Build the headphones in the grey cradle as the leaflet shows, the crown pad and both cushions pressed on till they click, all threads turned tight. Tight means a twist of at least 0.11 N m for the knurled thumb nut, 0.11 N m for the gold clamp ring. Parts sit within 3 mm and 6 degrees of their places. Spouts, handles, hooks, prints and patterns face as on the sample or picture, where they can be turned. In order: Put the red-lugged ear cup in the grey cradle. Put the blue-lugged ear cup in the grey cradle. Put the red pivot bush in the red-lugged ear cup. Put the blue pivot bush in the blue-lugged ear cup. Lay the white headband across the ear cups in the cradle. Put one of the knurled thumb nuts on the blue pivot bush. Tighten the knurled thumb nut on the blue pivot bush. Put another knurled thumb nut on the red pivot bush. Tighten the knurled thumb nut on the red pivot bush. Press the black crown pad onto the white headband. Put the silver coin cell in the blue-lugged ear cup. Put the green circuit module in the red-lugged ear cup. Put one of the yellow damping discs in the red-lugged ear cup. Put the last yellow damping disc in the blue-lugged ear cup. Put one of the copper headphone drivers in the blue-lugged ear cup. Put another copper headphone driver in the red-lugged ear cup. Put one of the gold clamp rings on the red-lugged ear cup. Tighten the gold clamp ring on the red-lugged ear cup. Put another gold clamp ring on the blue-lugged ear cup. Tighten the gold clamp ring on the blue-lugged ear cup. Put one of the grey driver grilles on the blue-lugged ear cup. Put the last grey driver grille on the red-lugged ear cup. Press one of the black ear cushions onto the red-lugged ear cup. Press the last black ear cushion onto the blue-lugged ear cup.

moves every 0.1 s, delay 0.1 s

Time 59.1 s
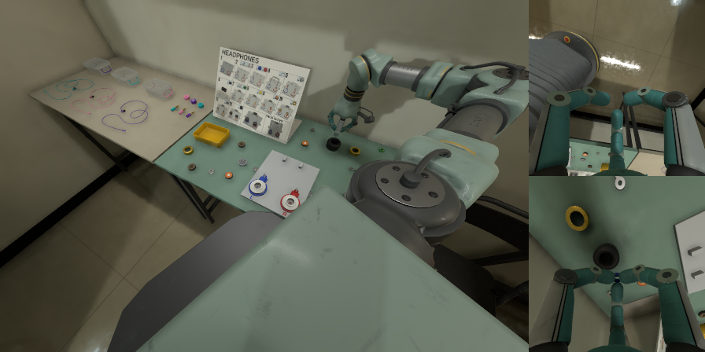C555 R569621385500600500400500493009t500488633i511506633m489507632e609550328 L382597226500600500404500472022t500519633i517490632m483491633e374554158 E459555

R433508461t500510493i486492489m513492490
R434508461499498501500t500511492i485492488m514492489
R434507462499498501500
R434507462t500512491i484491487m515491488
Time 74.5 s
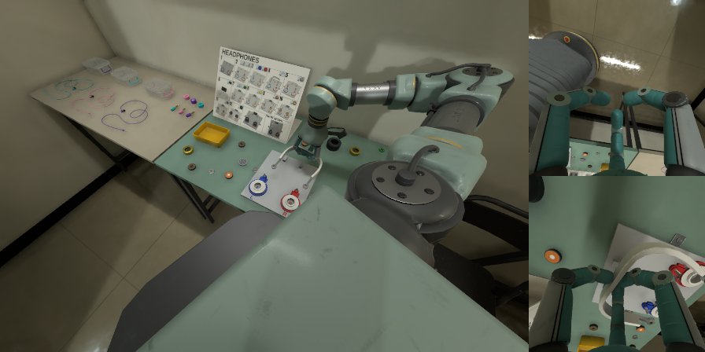C555 R538627361500600500440500420003t500486632i505505631m494505631e602552336 L382597226500600500404500472022t500519633i517490632m483491633e375554158 E459555

R491499503
R496499501500497501500
hold
hold
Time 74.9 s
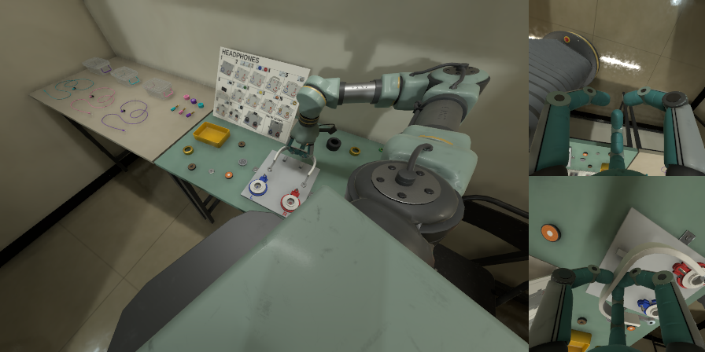C555 R533627363500600500451500413003t500486632i505505631m494505631e598554339 L382597226500600500404500472022t500519633i517490632m483491633e375554158 E459555

hold
hold
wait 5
R493504501500499499500
R487509503
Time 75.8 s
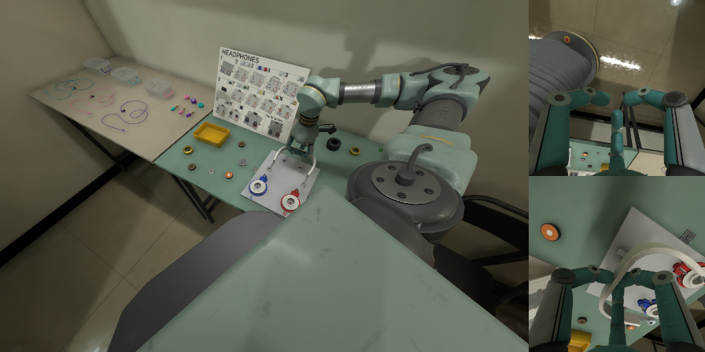C555 R533627363499600500451500413003t500486632i505505631m494505631e598554339 L382597226500600500404500472022t500519633i517490632m483491633e374554158 E459555

R486515503
R491516502
R496513500
R499509499
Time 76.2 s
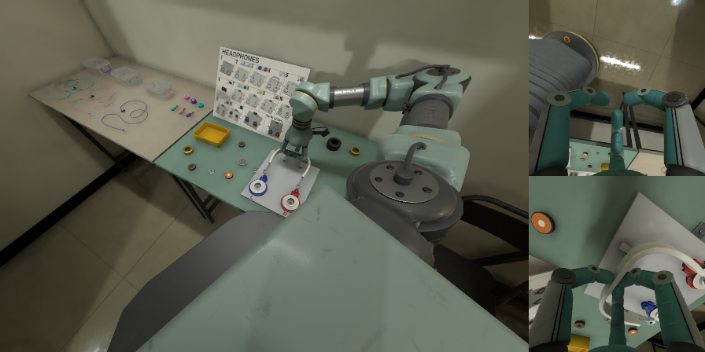C555 R529633364500600500452500412003t500486632i505505631m494505631e594556343 L382597226500600500404500472022t500519633i517490632m483491633e375554158 E459555

R500506498
R501504499
R500504499
R500504500
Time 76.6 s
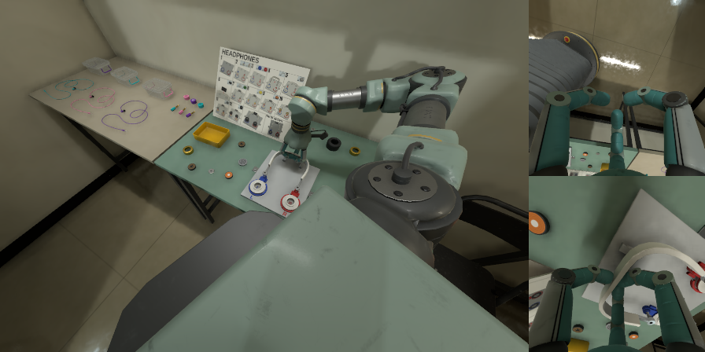C555 R529635364500600500452500412003t500486632i505505631m494505631e593557343 L382597226500600500404500472022t500519633i517490632m483491633e375554158 E459555

R500506499
R501507499
R501509499
R501508499
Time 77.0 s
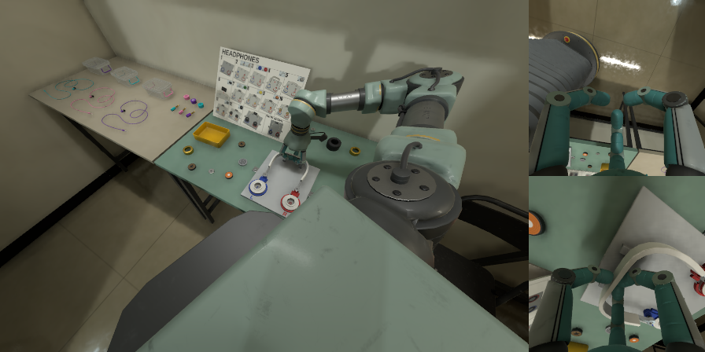C555 R529638364500600500452500412003t500486632i505505631m494505631e593558344 L382597226500600500404500472022t500519633i517490632m483491633e375554158 E459555

R501506499
hold
hold
hold
